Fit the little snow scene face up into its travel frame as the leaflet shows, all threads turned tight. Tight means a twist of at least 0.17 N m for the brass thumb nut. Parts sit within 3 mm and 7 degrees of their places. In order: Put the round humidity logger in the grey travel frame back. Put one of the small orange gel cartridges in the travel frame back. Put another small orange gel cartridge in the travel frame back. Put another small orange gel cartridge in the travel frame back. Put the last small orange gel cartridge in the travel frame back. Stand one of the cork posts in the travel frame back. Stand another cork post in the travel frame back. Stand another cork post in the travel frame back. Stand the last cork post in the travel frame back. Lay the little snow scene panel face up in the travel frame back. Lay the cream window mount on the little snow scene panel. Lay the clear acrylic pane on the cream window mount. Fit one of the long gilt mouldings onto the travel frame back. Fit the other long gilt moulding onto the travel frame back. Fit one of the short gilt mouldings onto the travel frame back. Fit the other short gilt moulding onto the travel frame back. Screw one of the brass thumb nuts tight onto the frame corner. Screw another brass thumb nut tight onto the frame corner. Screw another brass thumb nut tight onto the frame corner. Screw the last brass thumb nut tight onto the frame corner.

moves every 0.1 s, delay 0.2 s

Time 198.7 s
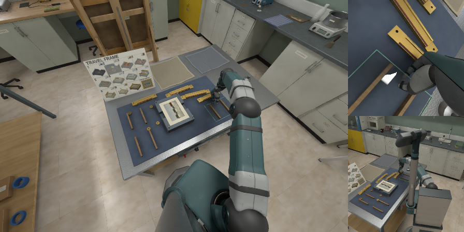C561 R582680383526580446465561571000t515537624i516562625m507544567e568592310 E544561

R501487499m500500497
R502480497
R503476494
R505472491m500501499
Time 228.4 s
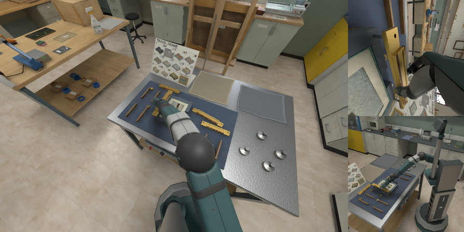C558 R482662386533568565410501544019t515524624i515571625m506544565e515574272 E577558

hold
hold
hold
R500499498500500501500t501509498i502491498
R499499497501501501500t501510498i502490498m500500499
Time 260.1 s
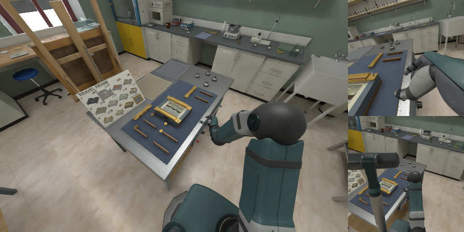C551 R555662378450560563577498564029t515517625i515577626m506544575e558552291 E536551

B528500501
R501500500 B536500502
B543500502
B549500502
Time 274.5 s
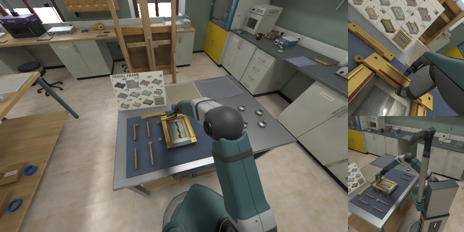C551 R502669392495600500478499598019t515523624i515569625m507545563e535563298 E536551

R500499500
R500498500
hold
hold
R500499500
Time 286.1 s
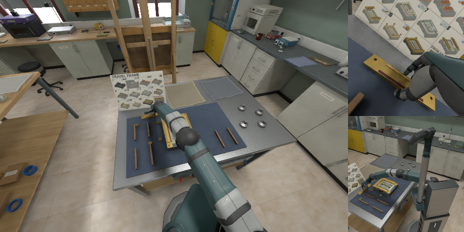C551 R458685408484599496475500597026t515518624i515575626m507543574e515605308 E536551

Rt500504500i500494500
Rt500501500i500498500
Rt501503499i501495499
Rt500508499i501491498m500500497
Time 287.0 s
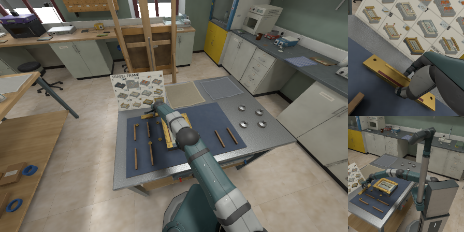C551 R458685408484599496475500597019t515522624i515568626m507543570e515605308 E536551

hold
R501496500m500500497
R501477500
R500455499m500500497
R501444498500499499500
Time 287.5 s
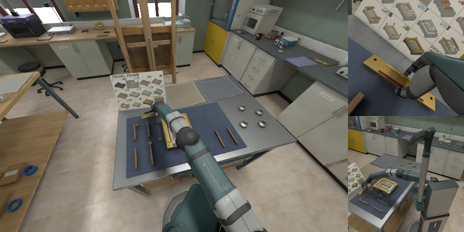C551 R459684408484599496475500597019t515522624i515568626m507543566e516603308 E536551

R503446496500496497500
R507459491499489491500m500501499
R510473484497482485500
R512487481497479483500
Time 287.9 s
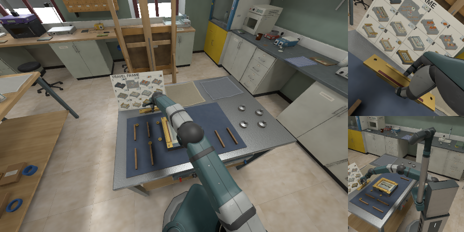C551 R459662407488599496471501596019t515522624i515568626m507543564e517589305 E536551

R512496482496478483500
R512500482496477484500
R513501481496477485500
R513501480495477486500
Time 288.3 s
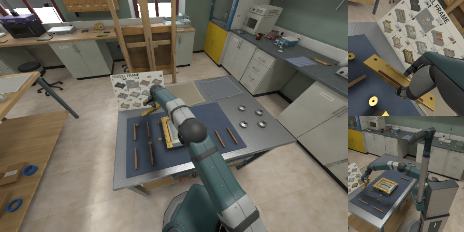C551 R466657398517598491442517579019t515522624i515568626m507544563e517586304 E536551

R513501481495477487500
R513502482494476487500
R514501481494476488500
R514501480494476489500
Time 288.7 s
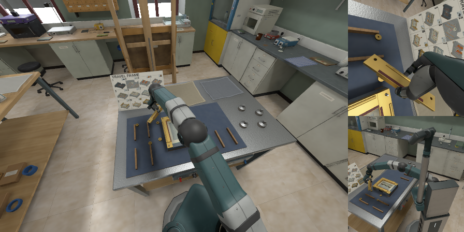C551 R472657391537593494425533557019t515522624i515568626m507544563e517583303 E536551

R514501480493476490500
R514501481493475491500
R514502481492475491500
R515501480492475492500
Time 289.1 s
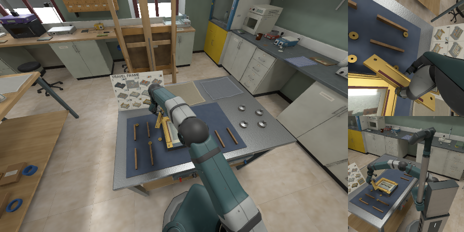C551 R479658382553585504416551520019t515522624i515568626m507544563e517579301 E536551

R515501480491475493500
R515501480491475494500
R515501480491475495500
R516500480490475496500
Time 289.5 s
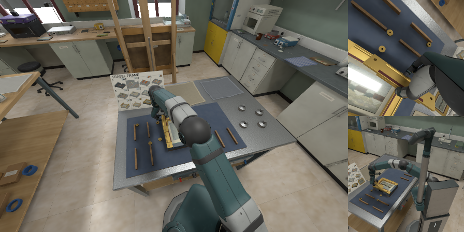C551 R485658375558580514421559486019t515522624i515568626m507544563e518576300 E536551

R516500480489475496500
R516501480489475497500
R516500480488475498500
R517500480488476499500
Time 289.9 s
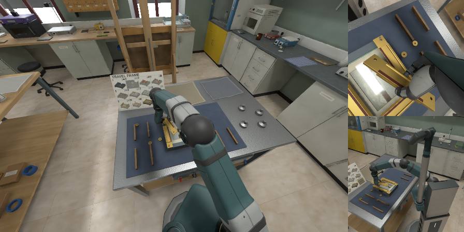C551 R492659367555580524437559450019t515522624i515568626m507544563e519571298 E536551

R517500481487476500500
R517500481487476501500
R517500481486477502500
R518500481486477503500
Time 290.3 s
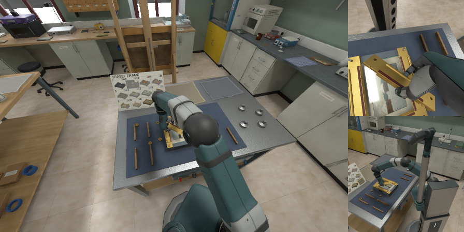C551 R499659358544585528464545418019t515522624i515568626m507544563e521567296 E536551

R518500481485477504500
R518500480485478505500
R518500481484479506500
R518500481484479507500
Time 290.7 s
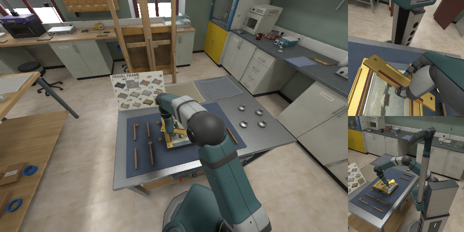C551 R505660350532592523489528404019t515522624i515568626m507544563e524564295 E536551

R517502482484481508500
R514512485486485507500
R510521490490490505500
R505517495495495503500
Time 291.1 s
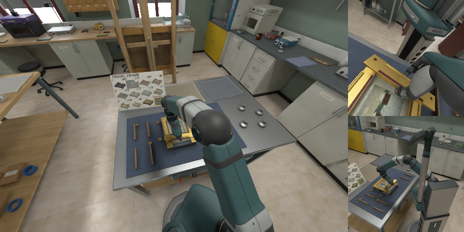C551 R513662341515599506519503402019t515522624i515568626m507544563e526564296 E536551

hold
hold
R499499500500500500500
hold
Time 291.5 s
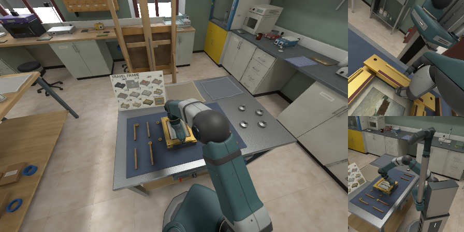C551 R514666340513599503523500403019t515522624i515568626m507544563e526566297 E536551

R500500500t501510498i502489497m500501499
R502500498500499501500t500511498i502488497
R504500497499498502500
hold
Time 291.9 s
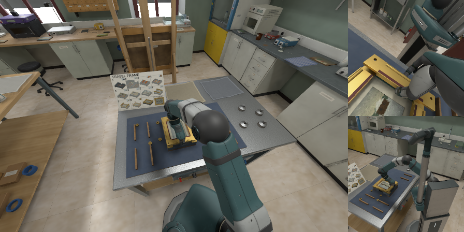C551 R514666340512599502524499403020t515522624i515568625m507545563e527565297 E536551

Rt501511498
R500501500
R500503500
R500504500
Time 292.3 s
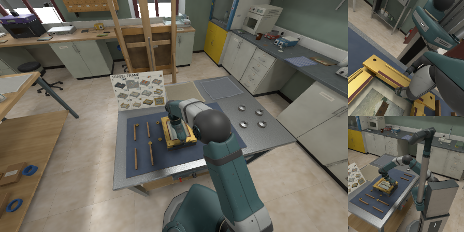C551 R515666339511599502525499403020t515522624i515568625m507545562e527565297 E536551

R500504500
R500503500
hold
hold
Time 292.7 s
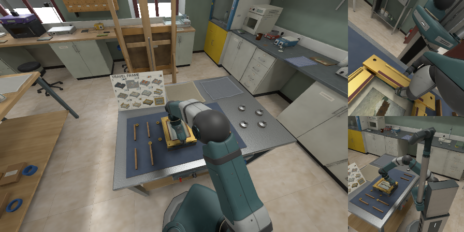C551 R515668339511599502525499403020t515522624i515568625m507545562e527566298 E536551

hold
R500495499
R500492499
R500493500
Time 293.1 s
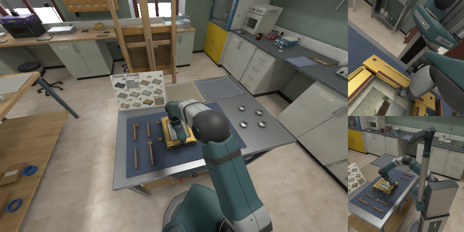C551 R515668339511599502525499403020t515522624i515568625m507545562e527566297 E536551

hold
hold
hold
R500501502501502499500
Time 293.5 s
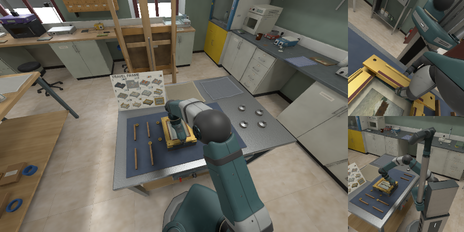C551 R515666339511599502525499403020t515522624i515568625m507545562e527565297 E536551

R500503504502503498500
hold
R500501501
R500501500
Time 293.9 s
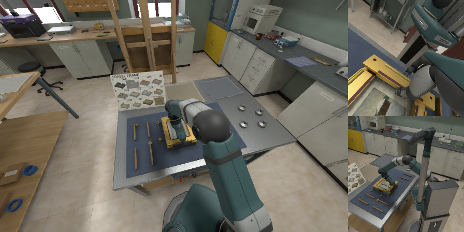C551 R515667340513599503522500403020t515522624i515568625m507545562e527566297 E536551

R500503500
R500505500
R500506500
hold
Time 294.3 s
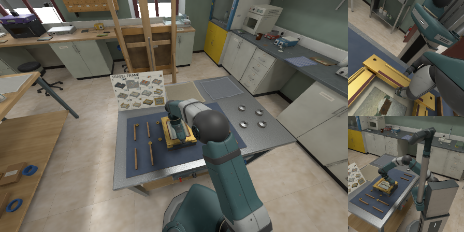C551 R515668340513599503522500403020t515522624i515568625m507545562e527567298 E536551

hold
hold
R500497500
R500493500t502512498i501489498
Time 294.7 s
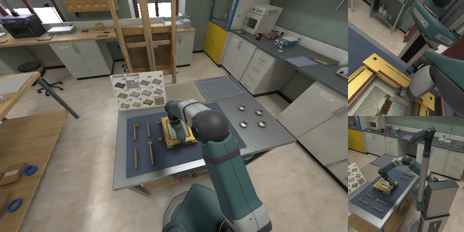C551 R515669341513599503522500403020t515522624i515568625m507545562e526567298 E536551

R500494500
R501497499
hold
hold
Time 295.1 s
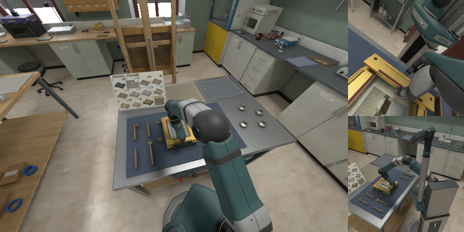C551 R515667340512599503522500403020t516522624i515568626m507545562e527566298 E536551

R500499500500498502500
R500499500501496503500
hold
R500499500500499501500
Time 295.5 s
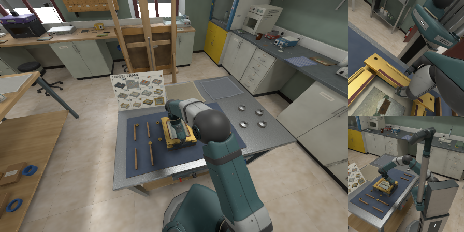C551 R515667340510599504525501403019t516522624i515568626m507545562e527565297 E536551

R500501500
R500503500
R500504500
R500504500
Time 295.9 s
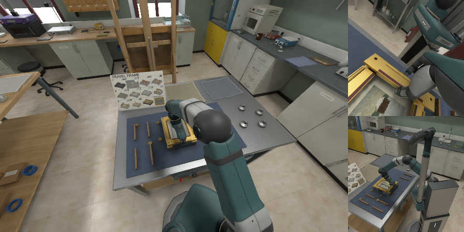C551 R515667340509600504526501403019t516522624i515568626m507545562e527565297 E536551

R500503500
hold
hold
R500496500t500511498i502488497
R500492500
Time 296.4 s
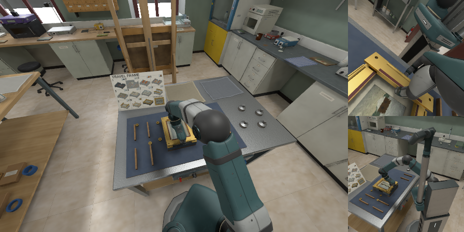C551 R515668341509600504526501403019t516522624i515568626m507545562e527566298 E536551

hold
R501497499
hold
R500500500
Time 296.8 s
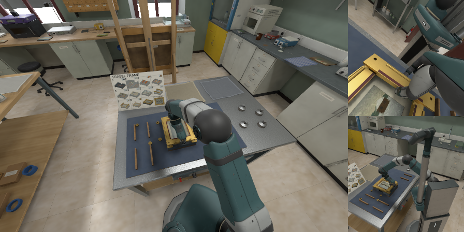C551 R515666340509600504526501403020t515522624i515568626m507545562e527564297 E536551

hold
R500501500501501499500
R500502500501502499500
hold
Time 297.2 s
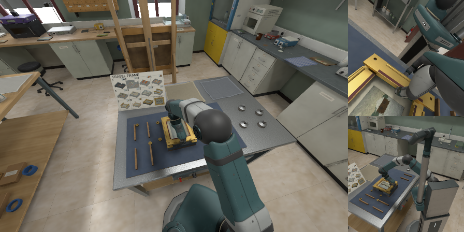C551 R515666340509599504525502403020t515522624i515568626m507545562e527564297 E536551

R500501499
R500502499
R500503500
R500505500
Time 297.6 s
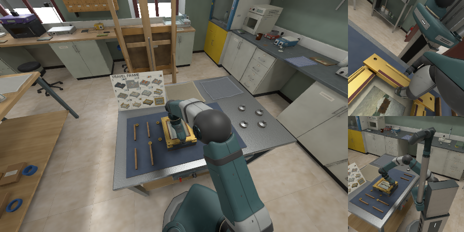C551 R515667340510599505524502403020t515522624i515568626m507545562e527565297 E536551

R500505500
R500504500
hold
hold
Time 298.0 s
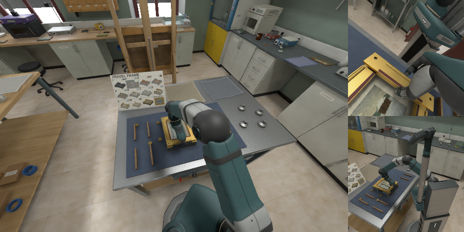C551 R515669340510599505524502403020t515522624i515567626m507545562e527566298 E536551

hold
R500499500
R500497500
R500495500
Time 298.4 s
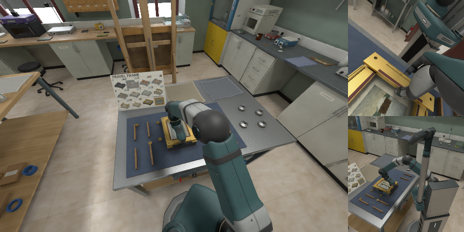C551 R515668340510599505524502403020t515522624i515568626m507545562e527566297 E536551

R500494500
R501495500
hold
hold
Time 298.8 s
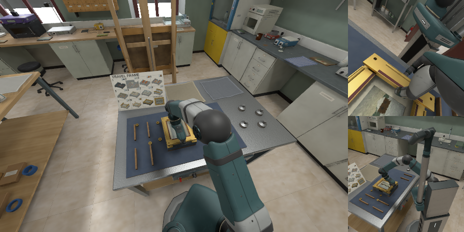C551 R515667340510599505524502403020t515522625i515568626m507545562e527565297 E536551

hold
R500502499502501500500
R500503498503501501500
R500502498503500501500
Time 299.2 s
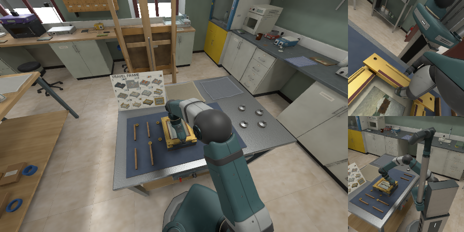C551 R515667340510599506524503403020t515522625i515568626m507545562e527564296 E536551

hold
R500501500
R500503500
R500504500
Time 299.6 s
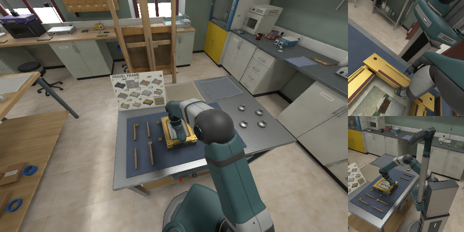C551 R515667340509599508524506403020t515522625i515568626m507545562e527563296 E536551

R500505500
hold
hold
hold
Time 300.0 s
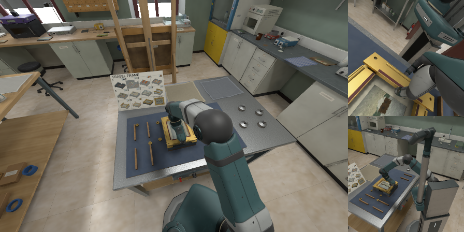C551 R514669340509599508524506403020t515522625i515567626m507545562e527564296 E536551

R500498500
R500494500
R501495500
hold
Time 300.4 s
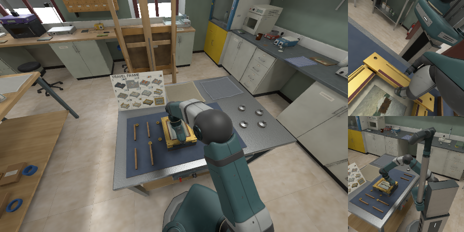C551 R515668340509599508524506403020t515522625i515568626m507545562e527563296 E536551

R500499500
hold
hold
hold
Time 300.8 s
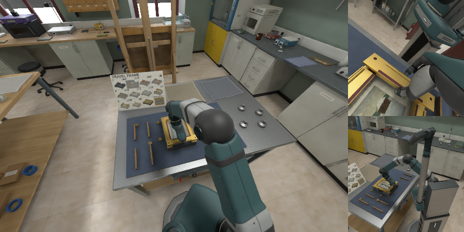C551 R515667340509599508524506403020t515522625i515568626m507545562e528563296 E536551

R501500499
R501501499501500501500
hold
hold
R500502500500500500500
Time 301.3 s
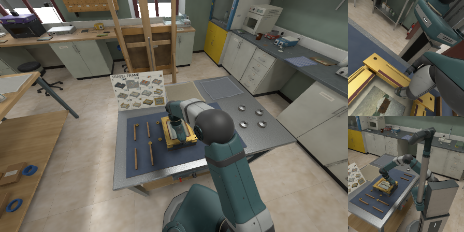C551 R515667340509599509524507403020t515522625i515568626m507545562e528562295 E536551

R500503500
R500504500
R500504500
R500503500
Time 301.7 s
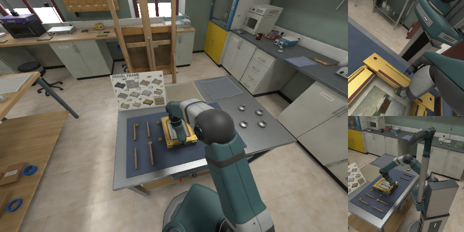C551 R515668340509599509524507403020t515522625i515568626m507545562e528563296 E536551

hold
hold
hold
R500500500500499500500t499512497
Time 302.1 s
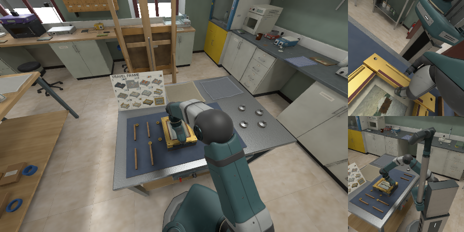C551 R515669340509599509524507403020t515522625i515568626m507545562e527563296 E536551

R500500500500499501500
hold
R500500501
hold
R500500501
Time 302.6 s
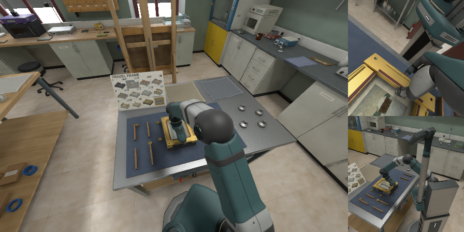C551 R515670340508599509525507403020t515522624i515568626m507545562e528563296 E536551

hold
R500501499
hold
hold
R500501498
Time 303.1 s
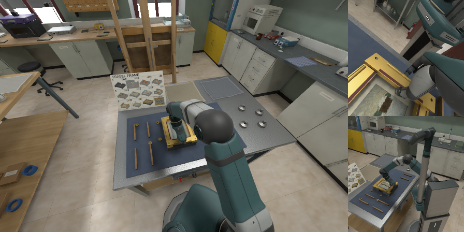C551 R515670340508599509525507403020t515522624i515568626m507545562e528563296 E536551

hold
R500500498
R500500499
hold
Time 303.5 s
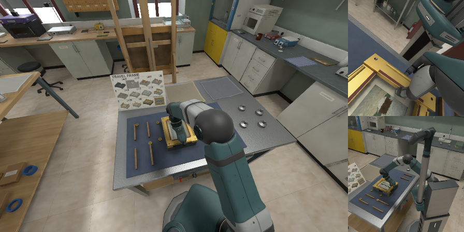C551 R515670340508599509525507403020t514522624i515568626m507545562e528563296 E536551

hold
R499500501
hold
R500501501
hold
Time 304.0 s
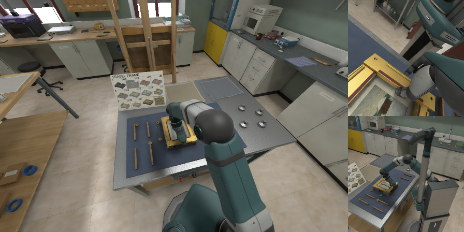C551 R515670340508599509525507403019t514522624i515568626m507545562e528563296 E536551

hold
R499500500
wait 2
R500502500499500499500
R500503500498500499500
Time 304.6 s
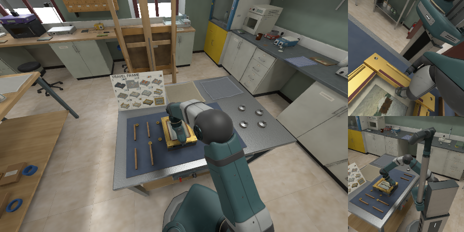C551 R515670340508599509525507403019t514523624i515569626m507545562e527564296 E536551

R500503501498500499500
R501502501
R500502501
R499502501t502510499
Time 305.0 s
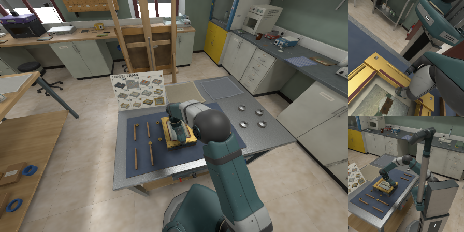C551 R515671340509599507524504403019t514523624i515569626m507545562e527566298 E536551

R499503501
R499503500
R500503500
R500504500
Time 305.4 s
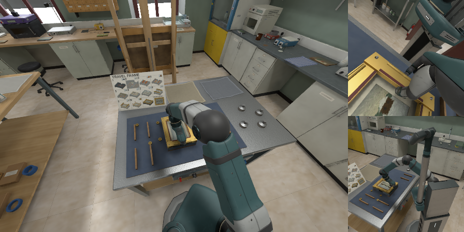C551 R515672340509599507524504403019t515523624i515568626m507545562e527566298 E536551

R500505500
R500505501
R500504501
Rt500508498i501491498
Rt500503500i500497500
